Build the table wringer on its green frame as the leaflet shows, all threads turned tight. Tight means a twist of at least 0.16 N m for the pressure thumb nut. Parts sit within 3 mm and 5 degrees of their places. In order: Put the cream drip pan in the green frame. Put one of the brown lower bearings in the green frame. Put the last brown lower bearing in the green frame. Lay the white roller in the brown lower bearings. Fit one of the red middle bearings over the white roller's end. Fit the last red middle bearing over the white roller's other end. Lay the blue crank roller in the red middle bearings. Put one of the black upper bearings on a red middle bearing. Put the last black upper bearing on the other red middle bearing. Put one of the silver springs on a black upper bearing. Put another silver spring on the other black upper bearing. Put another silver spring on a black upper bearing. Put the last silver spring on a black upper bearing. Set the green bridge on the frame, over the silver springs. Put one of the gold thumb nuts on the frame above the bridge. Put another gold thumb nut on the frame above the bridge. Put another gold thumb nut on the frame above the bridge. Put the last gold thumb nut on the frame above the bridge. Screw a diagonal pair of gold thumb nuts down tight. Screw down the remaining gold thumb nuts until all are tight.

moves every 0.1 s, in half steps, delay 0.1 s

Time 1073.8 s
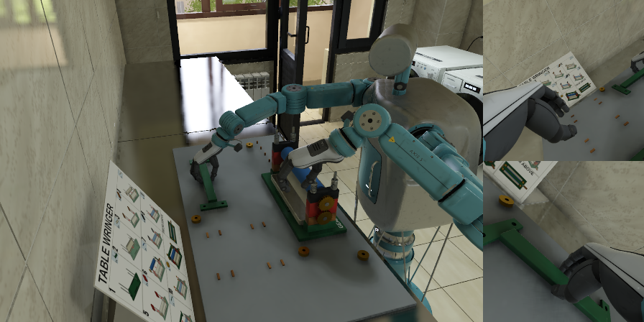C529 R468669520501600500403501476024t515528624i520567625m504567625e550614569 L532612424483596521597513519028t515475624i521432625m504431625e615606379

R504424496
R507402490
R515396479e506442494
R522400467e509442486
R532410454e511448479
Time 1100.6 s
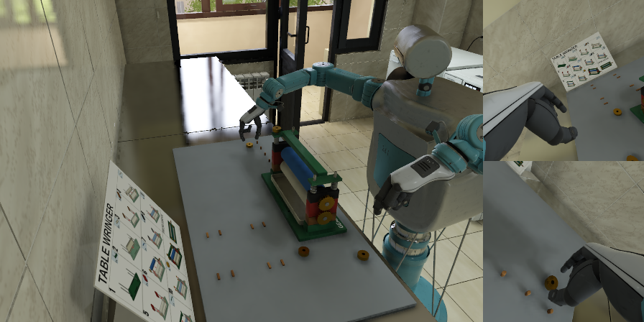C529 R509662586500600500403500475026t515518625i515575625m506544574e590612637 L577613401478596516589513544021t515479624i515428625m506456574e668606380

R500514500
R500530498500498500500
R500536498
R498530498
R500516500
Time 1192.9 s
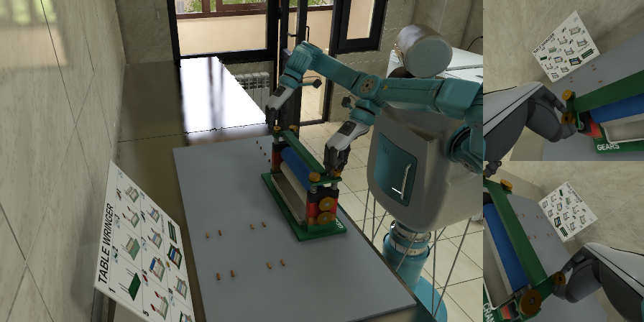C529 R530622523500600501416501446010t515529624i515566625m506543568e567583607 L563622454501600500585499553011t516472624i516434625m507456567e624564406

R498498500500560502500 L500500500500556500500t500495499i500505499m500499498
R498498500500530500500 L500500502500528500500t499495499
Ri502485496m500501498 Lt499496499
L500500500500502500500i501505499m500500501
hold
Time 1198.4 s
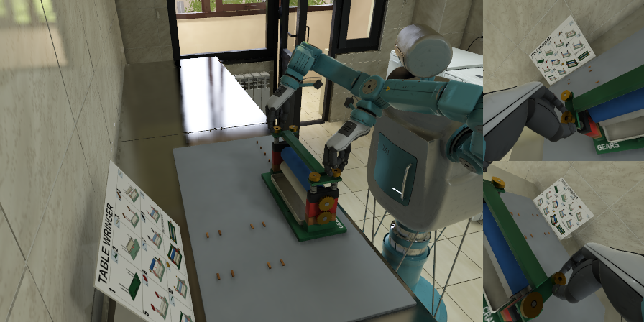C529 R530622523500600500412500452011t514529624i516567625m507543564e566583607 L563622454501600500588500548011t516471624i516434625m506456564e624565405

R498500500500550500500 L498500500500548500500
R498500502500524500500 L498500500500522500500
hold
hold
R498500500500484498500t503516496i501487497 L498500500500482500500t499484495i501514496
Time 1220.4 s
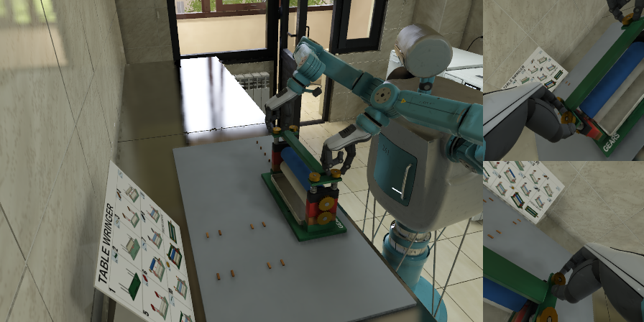C529 R530623523500600500400500491012t515528624i515566625m506545563e565578599 L563623454500600499600500509011t516471624i515434625m507456563e629572396

R500500500500484500500t500503500i500498500 L500500500500482500500t500496499i501504499m500499500e497482514
R500500500500464500500t500499500i500501500 L500500500500464498500t500501500i500499500m500501500
R500500502500430498500t500499500i500501500e510528548 L500500502500432498500i500499500m500501501
R500500500500402498500t499498500i500502500 L498500500500404500500t501502500i500499500
R498500502500392500500t499498500i500502500 L498498502500392500500i500499500e449446593
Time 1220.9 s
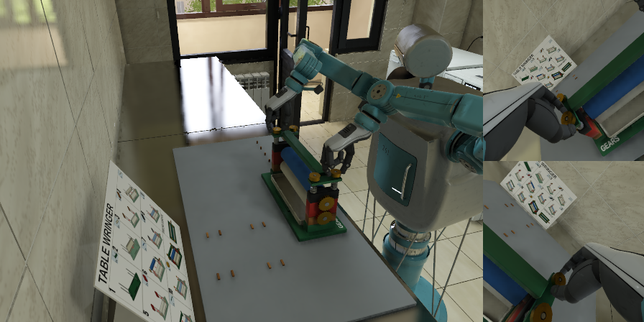C529 R530623523500600501407501464015t515526624i515568625m506545563e566582604 L563623454501600500593499536014t515473624i515432625m507456563e626567402

R498500502498392502500t500497500 L500500500500390500500t501501500
R498500500498392502500t500498500m500500501 L500500498498390500500
R498500500500390500500m500499505e471552475 L500500498498392500500
R500500500500388500500m500498507 L500500500500390500500t500501500i500499500m500501504
R500502498500388500500t501502500i501498500m500499510 L500502500500390500500t500500501i500501500m499500511e459506562
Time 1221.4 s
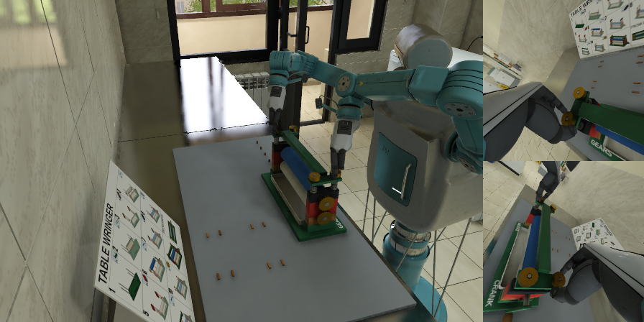C529 R530623524500600500479500402019t514523624i515570625m506544565e563595608 L563622454501600500520499598016t516475624i515431625m507456564e613558424

R500500498500410502500 L500502500498412500500t500499500i500501500
R500500498500440502500t501507499i501493499m500501503 L500500500498442500500t500492499i501508499m500499504
R502498500500482500500t500503500i499496500m500500501e497494488 L502500500500484500500t500497500i500503500m500500502
R502500502500520500500t500505499i500494499 L500500500500520500500t500496499i500503499
R500500502502560500500t501511497i501490497m500500497 L500500500500560500500t501490498i501509498m500500498
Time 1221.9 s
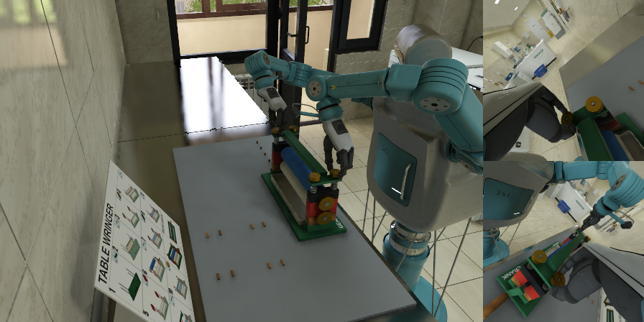C529 R530623523500600500542499409014t515526624i515568626m506543574e557599596 L563623454501600500457500590014t515473624i516433625m506456573e606559434

R500502500502592500500t502516496i503484495m500500497 L500500500500594500500t501483495i502516495m500500497
R500500500500608502500t502516496i503483495m500500497 L502500500500608500500m500500497e543490442
R502498500498610502500t502516495i502483495m500500497 L502500500502610500500t500483495i502516495m500500497
R502500500498610500500t503516495m500500497 L500498500502608500500t500483495m500500497
R500500500498610500500m500500497e516454501 L500498500500608500500m500500497e552524413
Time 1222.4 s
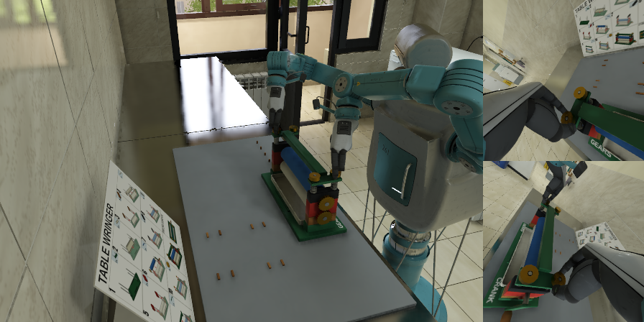C529 R530623523500600501466501406011t514529624i516566625m507543570e564594609 L563623454501600500534500594011t516471624i515434625m506457571e614558422

R500498500500610500500m500500497 L500500500500610502500m500500497
R500498500500612500500 L500500500502612500500
R500500498500596500500m500500497 L500498500502594500500m500500497e548554423
R498498500498566502500t503515496i503484495 L500498500500564500500t500484495
R498498500498526502500t502508498i501493498m500500499 L500498500500526500500t500492498i501507498m500500499
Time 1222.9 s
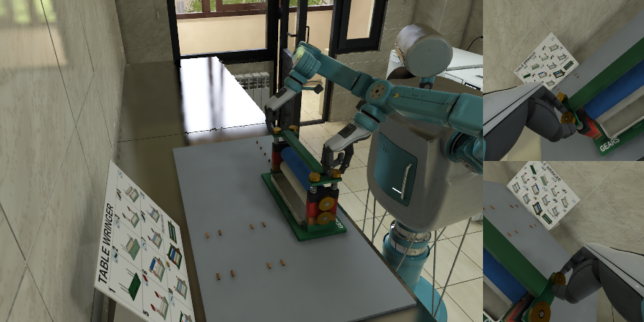C529 R530623523500600501403501474011t514528624i515566625m507543566e564583602 L563623454501600500597500525011t516471624i515434625m506456566e627569399

R500500500500490500500t501500500i500501500m500500502 L500498500500488500500t499500500i500499500m500500502
R500500500500448498500i499502500m500500502e510518536 L500500500500448500500t500501500m500500502
R500500500500412498500t500499500i499502500 L498500500500412500500t500502500i500499500e459446570
R500500502500394500500t500499500i500502500 L498500502500394500500t501502500i500499500
R498500502498390500500 L500500500500390500500i500499500
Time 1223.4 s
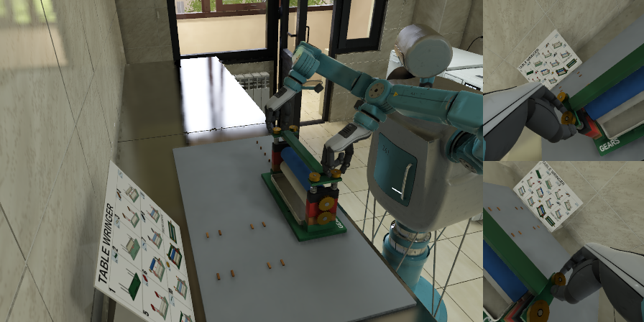C529 R530623523500600501411501454015t515526624i515569625m507543566e565585606 L563623454501600500589499546015t515474624i515432625m507456567e625565404

R498500500498392500500t499499500 L500500498500390500500e449466593
R498500498498392500500m500500501 L500500498498392500500t500501500m500500501
R500500500500390502500t500498500m500500504 L500500500498390500500t499502500m500500504
R498500500500388502500m500500504 L500502500500388500500
R500500498500398500500t501503500i500496500m499500507e467512434 L500500500500402500500t499496500i500504500m500500506e464508550
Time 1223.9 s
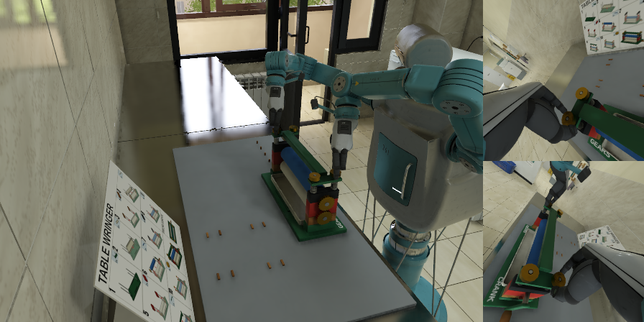C529 R530623524500600500490500400017t514525624i515570625m507543568e562596607 L563623454500600500508500600017t516476624i515431625m507457568e611558427

R502500498500426500500 L500500500500430500500
R502500500500464500500t501501500i500498500 L500500500500466500500t500499500i500499500
R500500500500504500500t500504499i500496499m500501500 L500500500500506500500t501495499i501505499m499500500
R500500502500544502500t501511497i502489497m500500497 L500500500500544500500t502488497i502512497m500500497
R500500502502582502500t501518495i502483495 L502500500500582500500t502483495i503517495
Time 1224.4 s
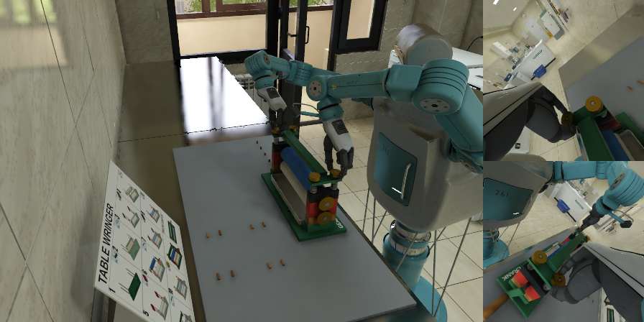C529 R530623523501600500540499408014t515526624i515568625m506543574e557598597 L563623454500600500460500592014t515474624i515432625m506457574e606559433

R500500502500604500500m500500497e537476566 L502500500500604500500i502515495m500500497e542488450
R500500500500610500500i502483495m500500497 L500500500500610500500t500483495i502516495m500500497
R500500500498610500500m500500497 L500500500500608500500m500500497
R500500500498610500500m500500497 L500500500500608500500m500500497
R500500500500610500500t503515496m500500497e509452486 L500500500502608500500m500500497e555532409
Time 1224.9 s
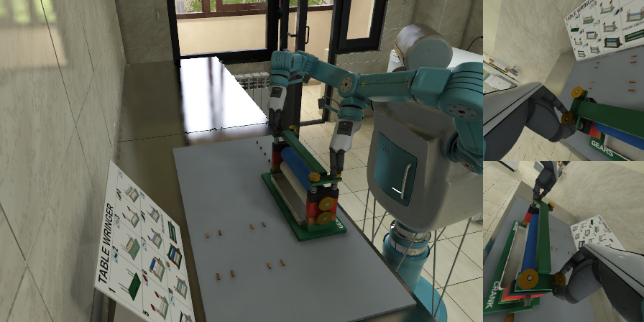C529 R530623523500600501455501411011t514529623i516566625m506543569e565592610 L563623454501600500545500589011t517472624i516434625m506457569e616559419

R500500500500612500500 L500500500502610500500
R500500500500604502500m500500497 L500498500500604500500m500500497
R498500500500578502500 L500498500500578500500
R498500500498550500500e496472464 L500500500500548500500
R500498500498524500500i502485495m500501498 L498500500500522500500m500499499
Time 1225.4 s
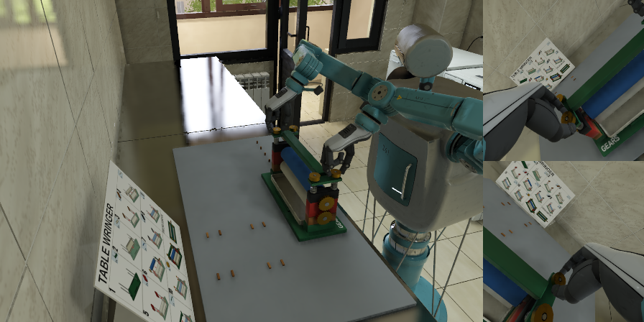C529 R530623523500600501402500481011t514528624i516566625m506543565e564581601 L563623454500600500598500519011t516471624i515434625m506457564e628571398

hold
R500500500
L500498500
Rt502511497i501490497 Lt500489497i502510497
R500500500500498500500t500503500i500498500 L500498502500498500500t500498500i500503500
R500500502500492500500t500499500i500501500 L500500502500492500500t500501500i500499500
R498500502500478500500t500499500i500501500 L500500502500478500500t500501500i500499500
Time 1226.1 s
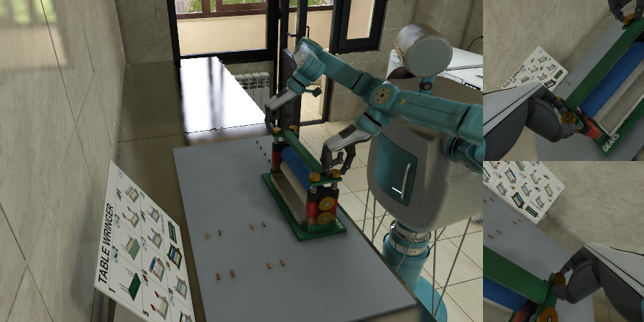C529 R530623523500600500400500490012t514528624i515566625m506544563e565579599 L563623454500600500600500510012t516472624i516434625m506456563e629573396

R498500502500456500500t500498500i500501500 L500500500500456500500t500502500i500498500e484466535
R500500502500424500500i500501500 L500500500500426500500
R500502502500402500500 L500500502500402498500
R500500502500392500500 L500500502498392498500i500500499e445450595
R498500500500392500500 L500500500498390500500
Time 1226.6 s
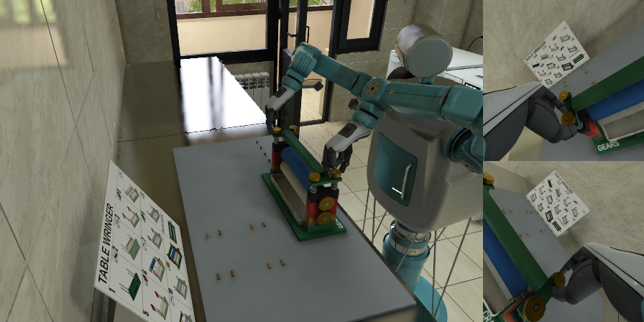C529 R530623523500600500418500442016t514525624i515569625m506544563e566586608 L563623454501600501582499558016t516475624i515431625m506456563e622564407

R498500500500392500500e484536497 L500500498498392502500
R500500500500392500500 L500500500500392500500
R500500500500390500500 L500500500500392500500e457498568
R500502500498392500500t501503500i500501500m500499511 L500502500500394500500t499498500i500499501m500501511
R500500498498416500500t501505500 L498500500498418500500t499495500i500501501
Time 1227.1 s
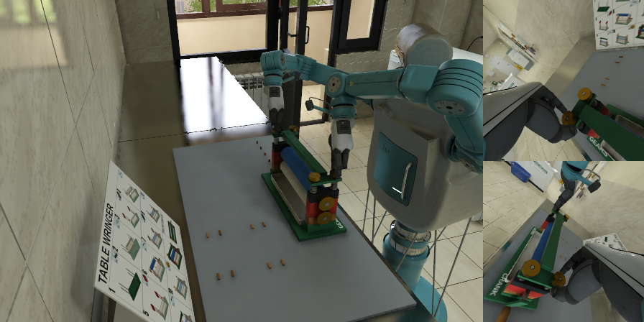C529 R530623524500600501503501400017t514525624i515569625m506544563e561596605 L563623454501600501495499600017t516475624i515431624m506456563e610558428

R502500498500446502500m500500509e484502459 L500500500500448500500i500502501
R502500500500474502500t501505499i501494499m500501502 L502500500500476500500t500501500i500504500
Rt501513496i502485496m500500498 L502500500500492500500t501495499
R500500498502498500500t502522492i503478493m500500497 Lt502486496i502512497m500500497
Rt502519494i502482495m500500497
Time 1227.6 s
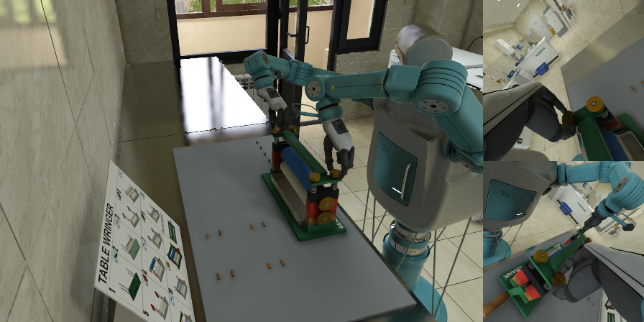C529 R530623524500600499546499411012t515528624i516568625m506544573e557598596 L563623455500600500453500588014t515473625i515431625m507457574e605560434

Rt501511497i501490498m500500497 L500500498t501490498i501508498m500500497
R500500500500504500500m500500497 L500500498500504500500m500500497
R500500500500518500500m500500497 L500500498500516500500t501489497i501509497m500500497
R500500500500536500500t502512496i501489497m500500497 L500500498500534500500m500500497
R500500500500560500500m500500497e523488549 L500500498500560500500t501486496i501511497m500500497
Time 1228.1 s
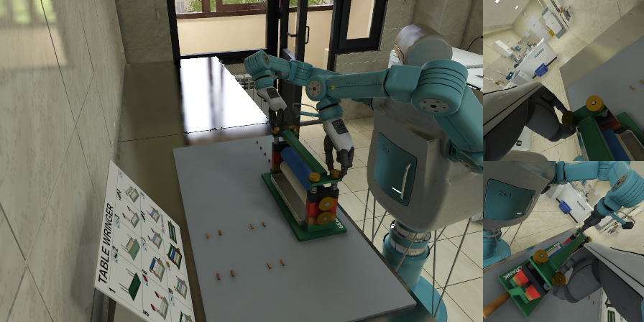C529 R530623523500600500542500409012t515529624i516568625m506544568e557598597 L563623455501600500458500591012t515472624i515432625m507457569e606560433

R500500500500582500500t502514496i501487497m500500497 L498500498500582500500t502484495i502513496m500500497
R500498500500592502500 L500498498500594502500t502482495i502516496m500500497e538490454
R500500500500594500500t501516496i501485496m500501498 L498500498500596502500t502480494i503518495m500500497
R500500500498594500500t501518495i502482495 L498500500500594500500t502478493i503520494m500499498
R498500500498594500500t502520494i503480494m500501499 L498498500500594500500
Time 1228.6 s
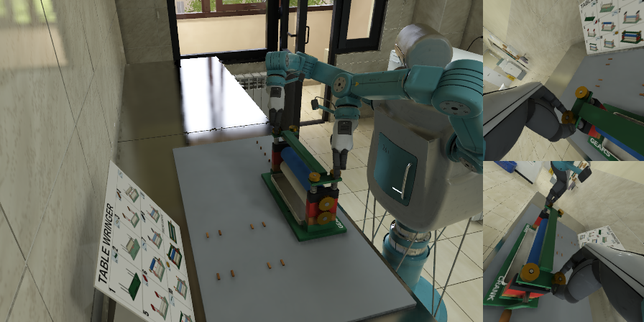C529 R530623524500600501473500404011t516529624i515568625m506544564e564593609 L563623454500600500527500596011t515471624i515433625m507457564e613558423

R498500498500594498500t501522493i503479493e509456490 L498500500500594500500m500499499e546526424
R498500498500592498500i503479493 L498500500502592500500m500499499
R498500500500574500500 L498498500502572500500
R498500500500550500500 L496498502500550500500t503481494i503517495
R498498502498526500500 L496500504500526500500t503484495i503514496
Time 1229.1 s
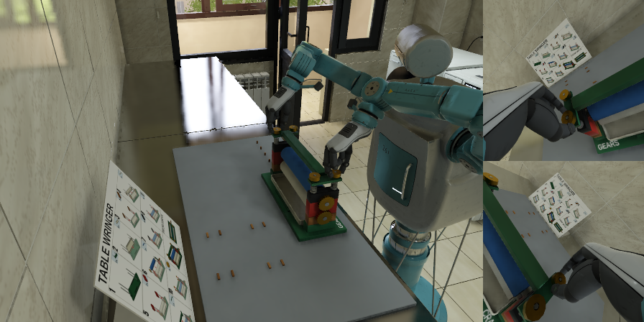C529 R530623523500600500412500452012t515529624i515566625m506545563e566584607 L564623454501600500588499547012t514471624i515433625m507455563e624566404

Lt503481494i503517495
R498500502500502500500 L498498502t503479493i503519494
Lt504478492i503520493e502492506
hold
hold
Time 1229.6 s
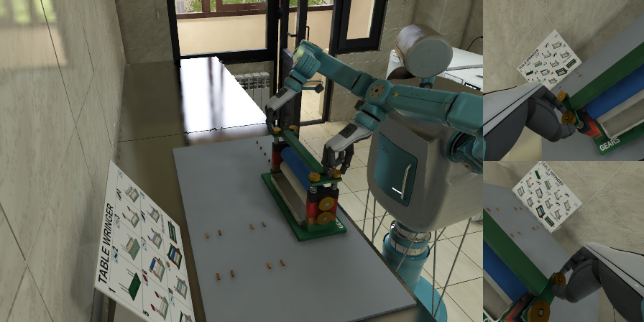C529 R530623523499600500407499463012t514529624i516567625m506545563e566582605 L563623454501600500593500537012t514471624i515433625m507455563e626568401

R496500502500498500500t503517495i502485496 L496500504500496500500t503483495i503515496
R496500502500494500500t501506499i501495499 L496500504500492500500t501494499i501505499
R496500502500482498500t500499500i500501500 L496500504500480500500t500501500i500499500
R496500502500464498500i500501500 L496500502500464500500i499499500
R498500502500436500500t499499500i500502500e506528530 L498500502500438500500t501501500i500498500
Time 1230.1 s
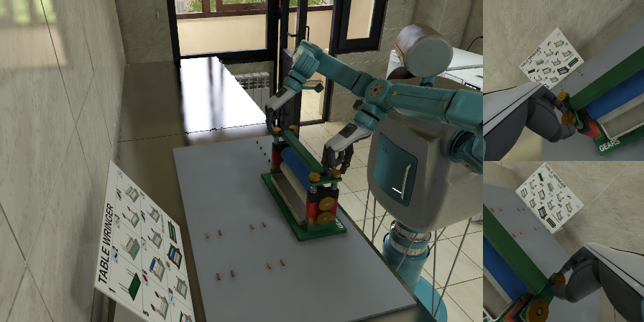C529 R530623523500600500409500458014t515527625i516567625m506545563e566583606 L563623454500600500591500542014t513473624i515432625m507455563e625566403

R500502500500412500500t499498500i500503500 L500500500500416500500t501501500i500498500
R500500500500402500500 L500500500500408500500i500499500e456468578
R498500500500404500500t500504500i499498500m500499511 L498500500500406498500t500501500i500501500
R498500500498424500500t501505500 L500500500498408500500
R500500500498448500500i500496500 L500502500498408500500i500502500e463494564
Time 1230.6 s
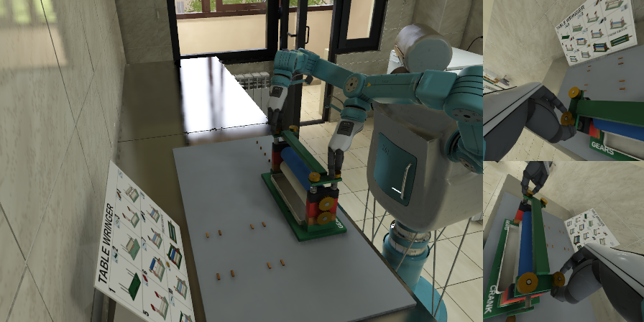C529 R530623524500600500462500407016t514526625i515570625m506544565e565592610 L563623455500600501540499591017t514474624i515430625m507455563e615559420

R500500500500474502500t501500500i500496500 L500500500500408500500
R500500500500490502500t500504499 L500498500500410500500t501498500m500502512
Rt501514496i502488497m500500498 L500500500500430500500t501496500i500499500
Rt501522493i503481494m500500497 L500500500500452500500t501496500
Rt502524491i504478492m500500497 L502500500500476500500t501493499i501508499m499499502
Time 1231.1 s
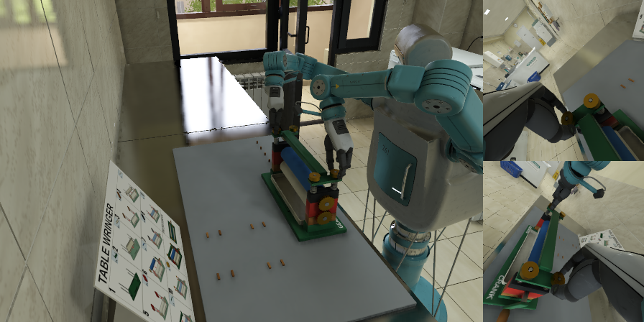C529 R529623523500600499486499401012t516529624i515567625m506544573e563595608 L563623455500600501463500593014t515473624i515430625m507457572e606560433

Ri503478492m500500497 Lt502486496i502517496m500500497
Rt502523492m500500497 Lt502485496i502516496
Rm500500497 L500500500500500500500t501484495i502516496m500500497
Rm500500497 Lt501484495m500500497
L500500500500502500500t501483495i502516496m500500497
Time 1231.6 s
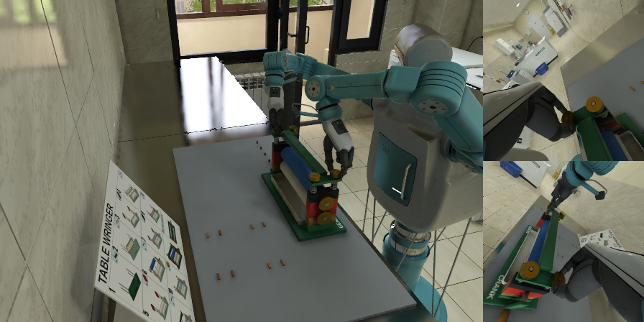C529 R530623524500600499486499401010t515530624i515566625m507544568e563595608 L563623455500600500453500588011t515471624i515433625m507457571e605560433

Rm500500497 L500500500500516500500i502517495m500500497
L500500500500536500500i503518495m500500497
L500500500500562500500t501482494m500500497e521488481
Rm500501498 L500500500500582500500i503518494m500500497
L498500500500592500500t500479493i503521493m500499498
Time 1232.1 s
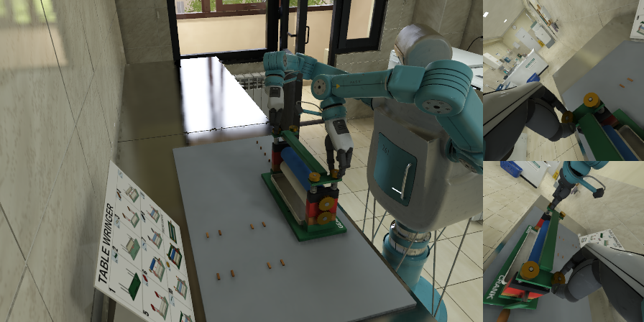C529 R530623524500600499486499401010t515530624i515566625m507544565e563595608 L563623455501600500477500597011t516471624i515433625m507457566e608559431

L498500498500590500500t498478492i504523492m500499498
L500500500500492500500e498500504
Lm500499499
Lt497478492
L506500500
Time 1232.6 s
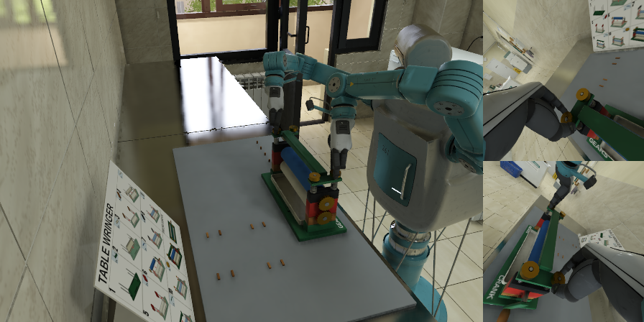C529 R529623524500600499486499401011t516530624i515566625m507545563e563595608 L562623455501600500507500600011t515470624i516433625m507456563e611559427

R500500500
Lt500481494i502519494
L504502500t500492498i501508498
L504502500500494498500t500501500i500499500
L504502500500482498500t500501500
L502502500500466500500t500502500i500499500
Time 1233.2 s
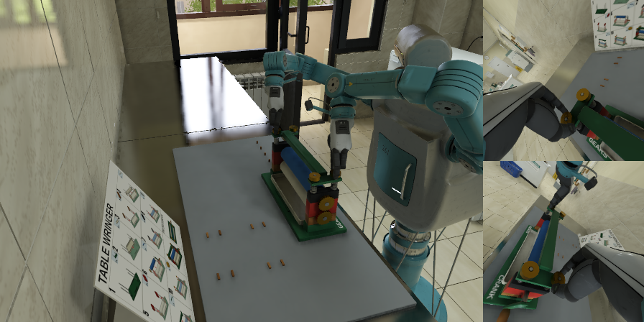C529 R530623524500600499486499401011t515530624i515566625m507545563e563595608 L563623455501600500506500600013t515472624i516432625m507455563e610559427

L500502500500450500500t500502500i500499500e490492535
L500502500500440500500t500499500i500501500m500501508e490490543
L500498500500444500500t501490498i501509498m500501510
L500498498500454500500t501482495i502518495m500501505
L500500498500472500500t502477493i503522493m500500498
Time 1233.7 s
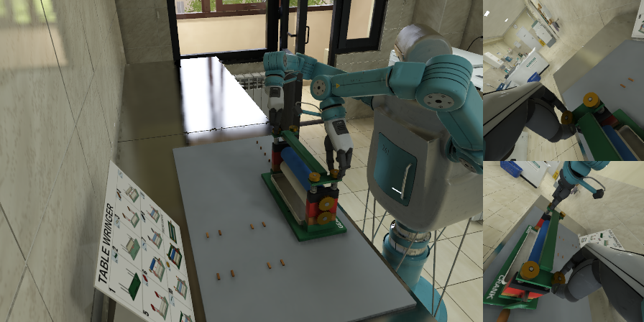C529 R530623524499600499486499401011t515530624i515566625m507545563e563595608 L563623455501600500464500593012t515472624i516432625m507456569e607558435

L500500500m500500497
Rt501523492 Lt505477492m500500497
Lm500500497
Lm500500497
R500500500500514500500 L500500500500512500500
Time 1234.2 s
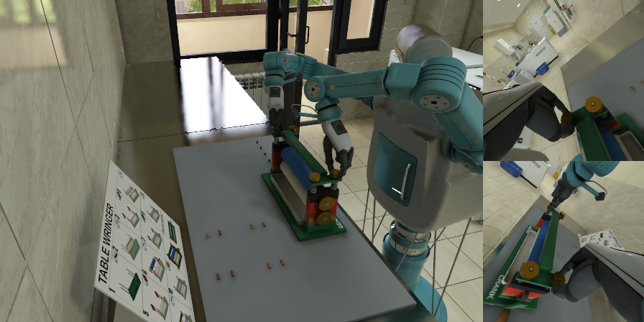C529 R530623524500600499486499401011t515530624i515566625m507545563e563595608 L563623454501600500453500588010t513470624i517433625m507456567e606559435

R500500500500530500500 L500500500500530500500t506478493m500499498
R500500500500550500500 L500500500500550500500
R498500500500568500500 L500500498500568500500e527486475
R498500500500578500500 L498500498500576500500
R496500500500578500500t507523492i503478492 L498500498500578500500t499479492m500499499
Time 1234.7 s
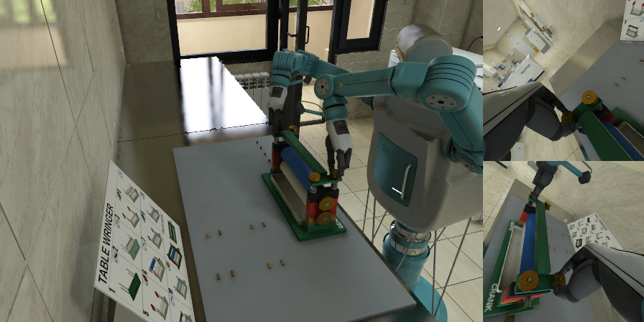C529 R530623523500600500454500411010t511530624i515566625m507545563e566592611 L563623455501600500485500599010t519470624i516433625m507455564e609557432

R496500502500568500500e503468486 L496500498500568500500
R496500502500552500500t511523493 L496500500500552500500t493479492
R496500504500532500500 L500500500500530500500
Rt510524492i503481494
hold
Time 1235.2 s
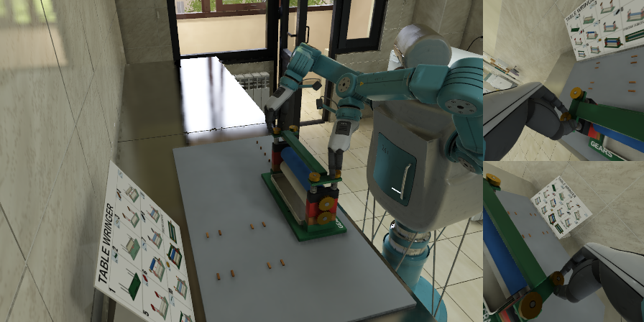C529 R529623524499600499416499446009t511530624i515564624m507545563e566586608 L562623455501600499537500593008t521468623i516435625m507454563e615557423

Lt493482494i502520493
Rt509522493i503483494 Lt496485495i502517494
Rt510521493i503484494 L506498498500496498500t497493498i501507498
Rt510520494i503485495 L508498496500492498500t501500500i501500500
Ri502485495 L508498496500490500500t500501500i501499500
Rt510522493i502483495 L506498496500490500500t499501500i500499500
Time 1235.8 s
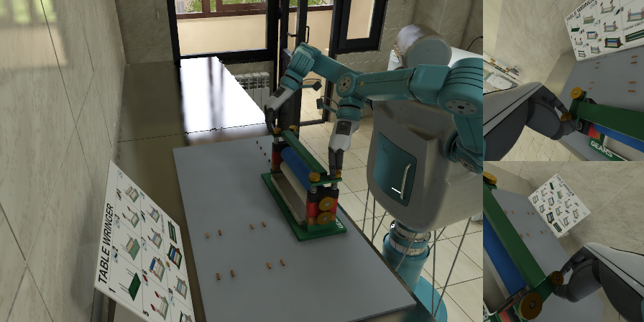C529 R529623524499600500415499447009t512530624i516564624m507545563e566585608 L563623455501600499535500594010t523469624i516433625m507454563e615557423

R504500494 L504496498t498502500i500498500
L502490498t498504500i500496500m500500501
Rt510520494i502485495 L502474498t495507500i500495500m500501505
Rt510519494i502486495 L500460498t493508500i499496500m500501506
Rt510517495i502488496 L500468498t495505500i499499500m500500506e512488505
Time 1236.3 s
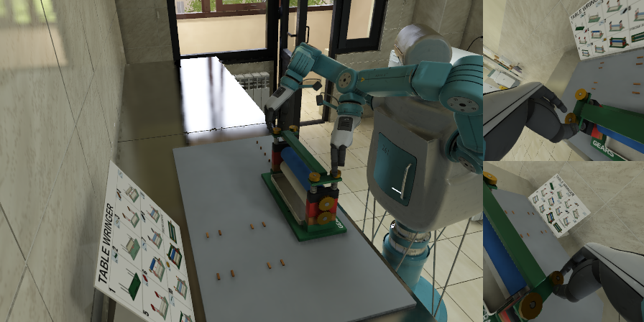C529 R529623524499600500415499447009t512530624i515564625m507545563e566585608 L563619454501600499531500595019t520476624i516428625m507455566e616556424

L500486498t497502500i499501500m500500505
Rt511518494i502487496 Lm500501505
Rt511520493i502485495
hold
Rt511522493i502484495
Ri502483495
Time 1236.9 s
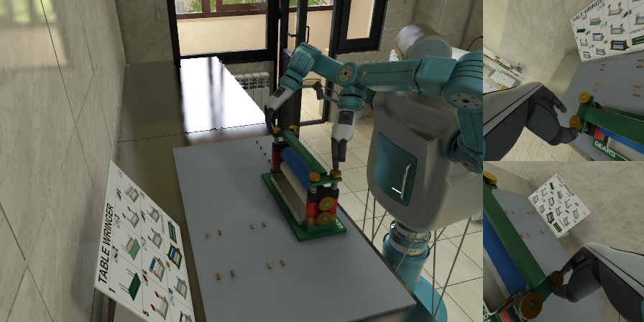C529 R529623524499600500415499447009t512530624i515564625m507545563e566585608 L563616454501600499531500595022t515479624i515428625m507457574e617554424

R504500494500500500500
Rt512522493i503484495
Rt512520493i502485495
Rt512518494i502487496
hold
R504500492t507511497i501492498
R506500492500496498500t501502500i500499500
R507500490500490498500t500499500i500501500
R508500492500476500500t501499500i500501500
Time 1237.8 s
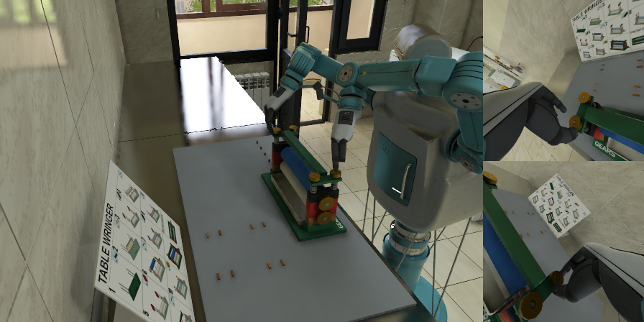C529 R529623524499600500415499447010t512530624i515565625m507545563e566585608 L563616454501600499531500595022t515479624i515428625m507457574e617554424

R504500496500454500500t502499500i500501500 L502500498
R502500498500424498500t502499500i500501500
R502500500500402498500t503495500i501503500m500499503e492532504
R500500500500394500500t503495500i501504500m500499507
R498500500500392502500t502497500i500503500m500498507
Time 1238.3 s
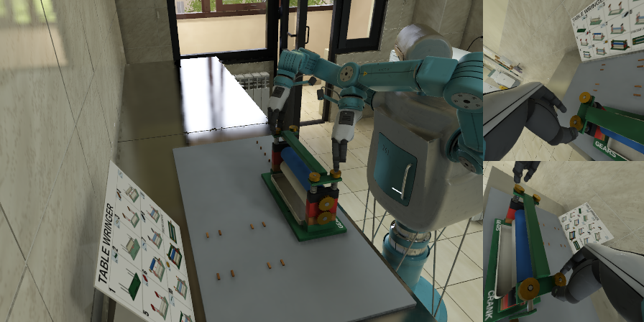C529 R530623523500600500453500412016t513526624i515569625m507544563e566591611 L563616454501600499531500595022t515479624i515428625m507457574e618554424

R498500500500392502500i499500500m500500506
R500500500500402500500t501506500i500495500m500500505
R500502498500426500500e477506447
R500502498500454500500t500505500i500495500
R500498500500480500500t500500499i500497500
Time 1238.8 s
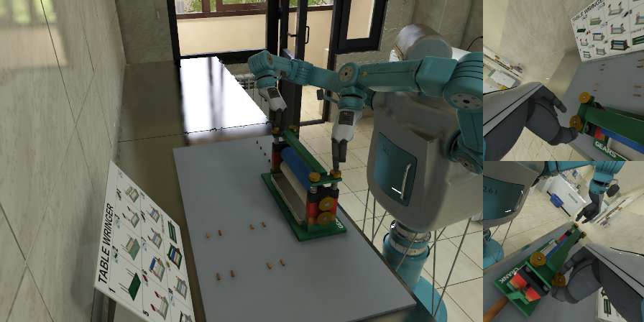C529 R530623523500600499538499408014t515526625i515568625m507543573e558597598 L563616454501600499531500595022t515479624i515428625m507457574e617554424

Rt500507498i501493498
R500500500t501517495i502485495m500500497
Rt502524492i504478492
R500500500500506502500m500500497
R500500500500520500500m500500497
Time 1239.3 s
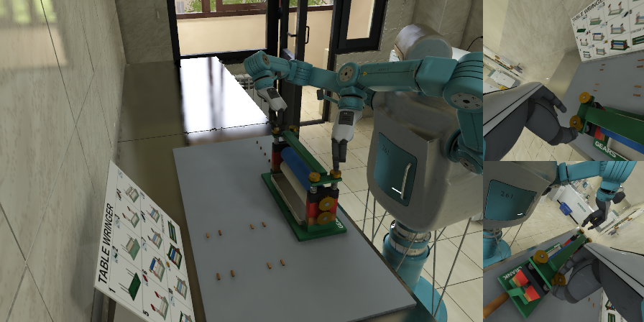C529 R530623523500600499546499411011t516528624i516565625m507543571e557597596 L563616454501600499531500595022t515479624i515428625m507457574e617554424

R502500500500542500500t501522493m500500497
R502500500500568500500m500500497
R500498500500586500500e533482560
R500500500500592500500t507522493i501480493m500500497
R498498500498584500500t511522493m500500497
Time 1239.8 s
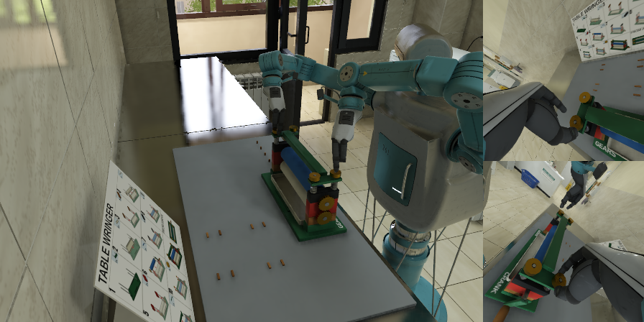C529 R530623523500600500493500400009t508529623i518565625m507543567e562595606 L563616454501600499531500595022t515479624i515428625m507457574e617554424

R498498500498562500500
R498498502500544500500t516522494m500501498
R502500500500482500500t518522493
R508500498
hold
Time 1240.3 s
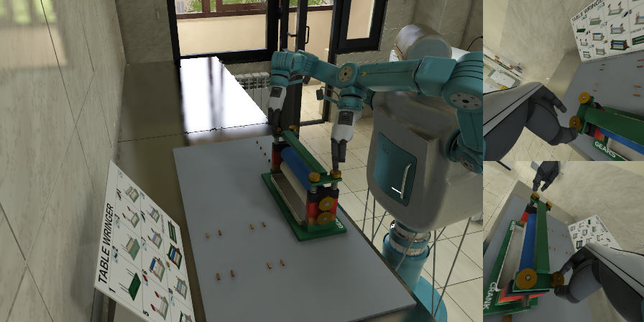C529 R529623523499600499468498405009t511530623i516565625m507544563e565593611 L563616454501600499531500595022t515479624i515428625m507457574e617554424

R510500495502498498500
hold
R510500497502496498500t507511497i501490497
R512500497t500501500i500500501
R512500497500488498500t500499500i500501500
